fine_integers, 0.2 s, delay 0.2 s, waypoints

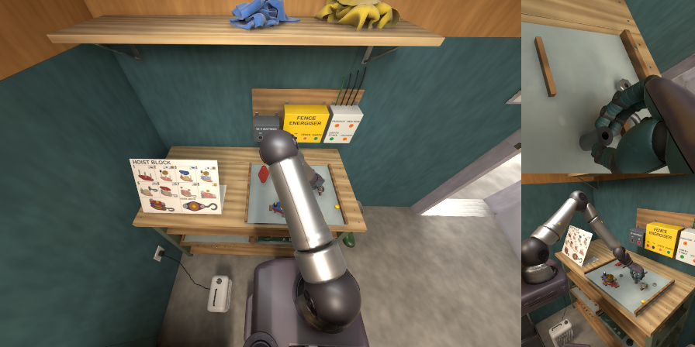R 585 -102 64, 1 1 -100, 72 -70 0, 13, tips 16 32 124, 24 60 125, 7 60 125, -10 40 62, -21 39 56. Base. Camera 20 156 865, 63 2 -78, 3 -100 0
58523,-10223,6361,-28910,-12219,-264,1350,1556,3152,12387,2387,6024,12502,695,5979,12491,-962,4012,6218,-2079,3945,5648,0,0,0

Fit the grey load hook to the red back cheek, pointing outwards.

57524,-9408,10527,-28902,-12226,-282,0,1742,5125,11666,2198,5017,12152,610,4941,12037,-963,4012,5922,-2060,3990,5516,0,11,1
